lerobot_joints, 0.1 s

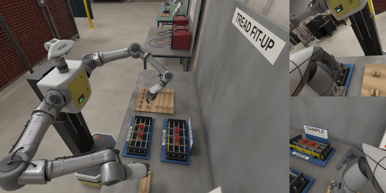R joints 53 91 -61 108 107 -32 25, 628 -400 152, -5 50 -87, 99 10 0, 21, tips 14 25 134, 17 77 136, 7 47 80, -11 43 71. L joints 96 43 -119 63 -15 85 57, 607 129 146, -16 -5 -99, 72 67 -15, 37, tips 14 -24 134, 25 -78 135, 7 -78 135, -11 -44 71. Torso joints 746. Base. Camera 730 -753 959, -14 74 -66, 99 17 -3
{"right_j1.pos": 52.7, "right_j2.pos": 90.8, "right_j3.pos": -61.3, "right_j4.pos": 107.6, "right_j5.pos": 106.7, "right_j6.pos": -31.8, "right_j7.pos": 25.3, "right_grip.pos": 20, "right_thumb_x.pos": 14.3, "right_thumb_y.pos": 24.6, "right_thumb_z.pos": 133.7, "right_index_x.pos": 16.7, "right_index_y.pos": 76.7, "right_index_z.pos": 135.7, "right_middle_x.pos": 6.5, "right_middle_y.pos": 47.0, "right_middle_z.pos": 79.6, "right_ring_x.pos": -10.8, "right_ring_y.pos": 43.4, "right_ring_z.pos": 71.0, "left_j1.pos": 95.6, "left_j2.pos": 42.8, "left_j3.pos": -119.5, "left_j4.pos": 63.3, "left_j5.pos": -15.3, "left_j6.pos": 85.3, "left_j7.pos": 56.9, "left_grip.pos": 36, "left_thumb_x.pos": 14.2, "left_thumb_y.pos": -24.0, "left_thumb_z.pos": 133.9, "left_index_x.pos": 25.4, "left_index_y.pos": -77.7, "left_index_z.pos": 135.4, "left_middle_x.pos": 6.6, "left_middle_y.pos": -77.5, "left_middle_z.pos": 134.7, "left_ring_x.pos": -10.7, "left_ring_y.pos": -43.9, "left_ring_z.pos": 71.3, "t1.pos": 745.8, "forward.pos": 0.0, "left.pos": 0.0, "turn_left.pos": 0.0}

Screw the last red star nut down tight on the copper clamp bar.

{"right_j1.pos": 52.7, "right_j2.pos": 90.8, "right_j3.pos": -61.3, "right_j4.pos": 107.5, "right_j5.pos": 106.8, "right_j6.pos": -31.9, "right_j7.pos": 25.1, "right_grip.pos": 21, "right_thumb_x.pos": 14.2, "right_thumb_y.pos": 24.6, "right_thumb_z.pos": 133.7, "right_index_x.pos": 17.2, "right_index_y.pos": 76.6, "right_index_z.pos": 135.6, "right_middle_x.pos": 6.2, "right_middle_y.pos": 47.5, "right_middle_z.pos": 79.5, "right_ring_x.pos": -10.8, "right_ring_y.pos": 43.3, "right_ring_z.pos": 70.3, "left_j1.pos": 94.4, "left_j2.pos": 47.1, "left_j3.pos": -119.7, "left_j4.pos": 62.5, "left_j5.pos": -13.7, "left_j6.pos": 85.9, "left_j7.pos": 59.6, "left_grip.pos": 36, "left_thumb_x.pos": 14.1, "left_thumb_y.pos": -24.2, "left_thumb_z.pos": 133.9, "left_index_x.pos": 25.4, "left_index_y.pos": -77.7, "left_index_z.pos": 135.3, "left_middle_x.pos": 6.6, "left_middle_y.pos": -77.2, "left_middle_z.pos": 134.7, "left_ring_x.pos": -10.7, "left_ring_y.pos": -43.9, "left_ring_z.pos": 71.4, "t1.pos": 745.8, "forward.pos": 0.0, "left.pos": 0.1, "turn_left.pos": 0.0}
